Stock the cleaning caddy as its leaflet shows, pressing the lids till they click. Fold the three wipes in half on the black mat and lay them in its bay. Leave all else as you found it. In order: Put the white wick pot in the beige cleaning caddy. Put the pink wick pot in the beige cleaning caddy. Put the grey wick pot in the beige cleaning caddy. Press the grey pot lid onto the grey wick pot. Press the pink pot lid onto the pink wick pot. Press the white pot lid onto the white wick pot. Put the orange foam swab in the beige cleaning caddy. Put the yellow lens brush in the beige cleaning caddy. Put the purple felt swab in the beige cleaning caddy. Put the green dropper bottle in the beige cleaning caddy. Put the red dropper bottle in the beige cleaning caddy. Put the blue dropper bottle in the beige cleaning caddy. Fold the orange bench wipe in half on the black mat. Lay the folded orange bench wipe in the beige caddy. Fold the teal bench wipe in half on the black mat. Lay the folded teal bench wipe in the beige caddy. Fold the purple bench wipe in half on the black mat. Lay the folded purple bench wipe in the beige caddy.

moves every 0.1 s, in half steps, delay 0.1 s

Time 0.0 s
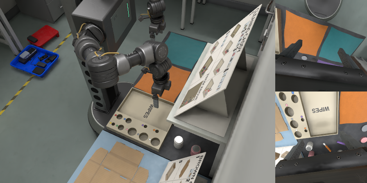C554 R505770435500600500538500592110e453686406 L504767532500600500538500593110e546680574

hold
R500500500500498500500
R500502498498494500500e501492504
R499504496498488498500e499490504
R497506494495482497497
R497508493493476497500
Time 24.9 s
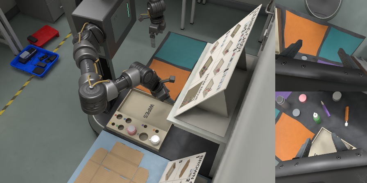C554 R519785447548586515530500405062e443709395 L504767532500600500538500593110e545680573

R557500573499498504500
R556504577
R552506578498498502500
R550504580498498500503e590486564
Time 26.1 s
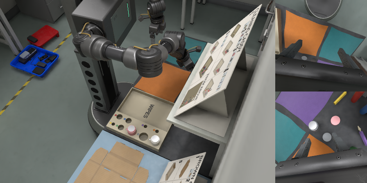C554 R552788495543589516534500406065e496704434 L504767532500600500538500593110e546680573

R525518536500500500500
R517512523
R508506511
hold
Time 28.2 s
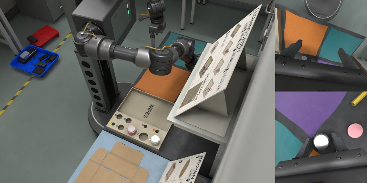C554 R564810506543589515534500406062e506721448 L504767532500600500538500593110e546680573

R500500500500500500496
R500500500500500500496
R500500500500500500496
R500500500500500500496
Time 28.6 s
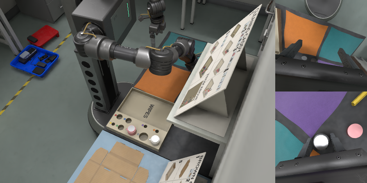C554 R564810506543589515534500406052e506721448 L504767532500600500538500593110e546680573

R498500500500500500496
R500498500500500500496
R500498500500500500496
R500498500500500500496
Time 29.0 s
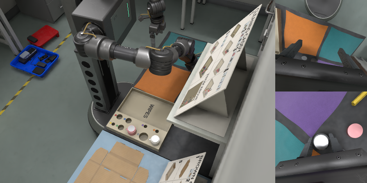C554 R564810506542589515534500406044e506721448 L504767532500600500538500593110e546680573

R498500500500500500496
R500500500
hold
R500500500500500500496
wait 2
R498490500
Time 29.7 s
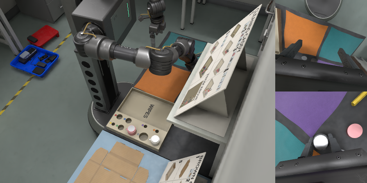C554 R564810506543589515534500406042e506721448 L504767532500600500538500593110e546680573

R496476499
R491458496
R484446491
R469444475500504500500e480450471
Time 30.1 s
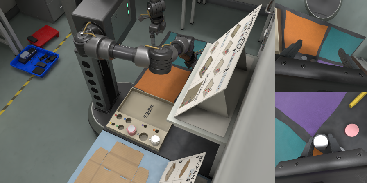C554 R562804506543589515534500406042e505718447 L504767532500600500538500593110e546680573

R451450459500508500500
R440464444500512500500
R435474437500512500500
R434482433500514502500
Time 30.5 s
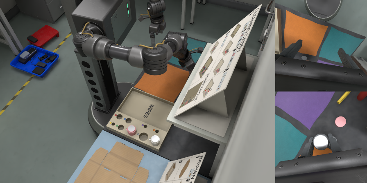C554 R553795497544589513528500404042e500709438 L504767532500600500538500593110e546680574

R436484433500514502500
R436484433500514500500e451474446
R436486431498514500500e449476449
R439488428498516500500e445480446
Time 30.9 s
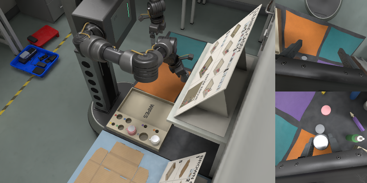C554 R539792483545589509518500402042e490705426 L504767532500600500538500593110e546680574

R441490426500518502500
R444492423500518502500
R446496421500518502500
R449496418500520500500
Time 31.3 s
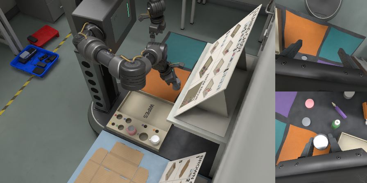C554 R527790468545589503506500400042e478702415 L504767532500600500538500593110e546680574

R451498418498520500500
R453500417498520500500e424502454
R453500417500520500500e419502459
R453500417500522500500
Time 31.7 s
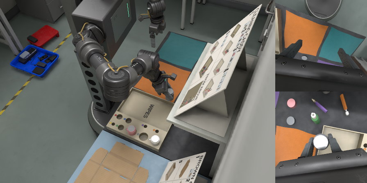C554 R518790451545589497492500400042e463703404 L504767532500600500538500593110e546680574

R449500418500522500500
R448500418498520500500
R446500419498520500500
R444500421500520500500
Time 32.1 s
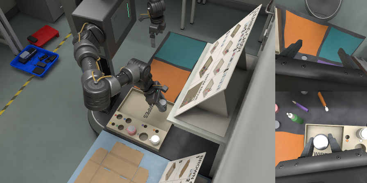C554 R507790434544589490478500403042e444706396 L504767532500600500538500593110e546680574

R444502423500518500500e399520481
R442502424500518500500
R441500426500518500500
R439500428500518500500
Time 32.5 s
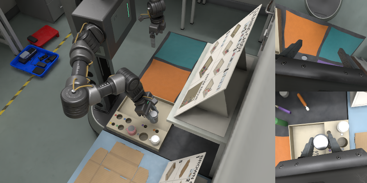C554 R496790418543589485465501406042e423711392 L504767532500600500538500593110e546680574

R442504432498518502500
R452516444498514502500
R468528461498510500500
R484536481
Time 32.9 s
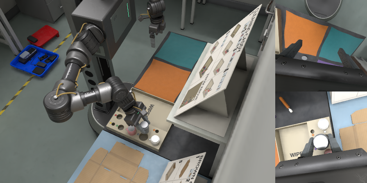C554 R485792405540589480455500411042e406718392 L504767532500600500538500593110e546680574

R495536495500502500500
R500530500
R500524500
R500514500
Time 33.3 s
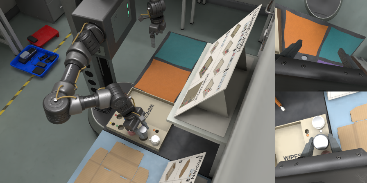C554 R484799403540589479453500412042e403721392 L504767532500600500538500593110e546680574

hold
hold
hold
R498506502
R498510502
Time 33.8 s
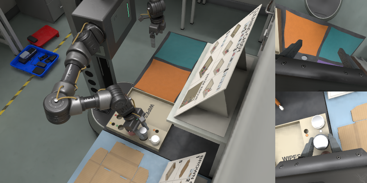C554 R484800403540589479453500412042e403721392 L504767532500600500538500593110e546680574

R498512500
R500510500
R500514500
R500516502
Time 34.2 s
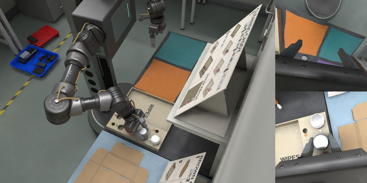C554 R483803403540589479453500412042e403722392 L504767532500600500538500593110e546680574

R500516502
R500516500
R500516500
R500516500
